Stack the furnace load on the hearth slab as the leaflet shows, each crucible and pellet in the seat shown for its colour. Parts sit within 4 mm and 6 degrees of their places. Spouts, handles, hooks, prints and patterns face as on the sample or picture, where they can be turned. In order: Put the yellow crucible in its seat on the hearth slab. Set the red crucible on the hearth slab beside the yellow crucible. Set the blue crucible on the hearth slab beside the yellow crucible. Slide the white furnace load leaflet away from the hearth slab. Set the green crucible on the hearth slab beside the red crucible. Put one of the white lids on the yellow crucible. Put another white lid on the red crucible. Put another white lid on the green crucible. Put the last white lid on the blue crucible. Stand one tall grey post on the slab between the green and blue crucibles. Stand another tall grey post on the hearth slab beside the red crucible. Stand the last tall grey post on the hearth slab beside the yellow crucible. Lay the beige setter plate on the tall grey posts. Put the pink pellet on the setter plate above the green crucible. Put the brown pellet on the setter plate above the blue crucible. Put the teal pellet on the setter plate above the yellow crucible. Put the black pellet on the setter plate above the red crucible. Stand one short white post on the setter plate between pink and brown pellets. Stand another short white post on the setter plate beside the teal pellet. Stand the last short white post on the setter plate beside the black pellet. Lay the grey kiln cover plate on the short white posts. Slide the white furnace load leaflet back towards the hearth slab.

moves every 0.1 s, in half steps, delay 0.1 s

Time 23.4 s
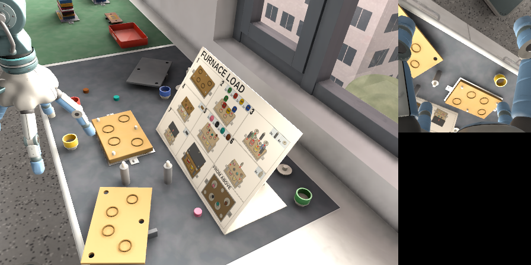C541 R427615376500600500475500597160t500407658i593500658m500593658r407500658e362569350

hold
R500494500
R500480500e500482500
R500464500e500464500
R500452500e500454500
R500450500e502456501
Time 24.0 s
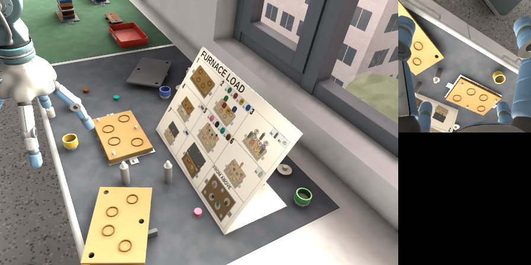C541 R427609376500600500475500597160t500407658i593500658m500593658r407500658e363565350

R500452500e502458501
R500462500e498460499
R500478500e496464498
hold
hold
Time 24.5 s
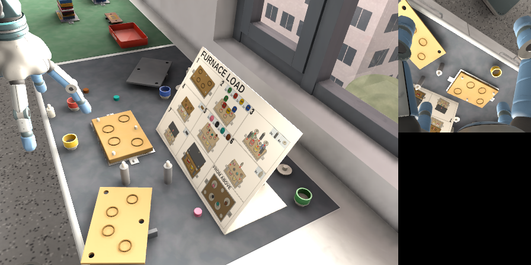C541 R427599376500600500475500597160t500407658i593500658m500593658r407500658e363554350

hold
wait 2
Rt500498499i503500499m500503499r497500499
Rt500490495i510500495m500510495r490500495
Rt500480488i520500488m500520488r480500488
Rt500476484i524500484m500524484r476500484
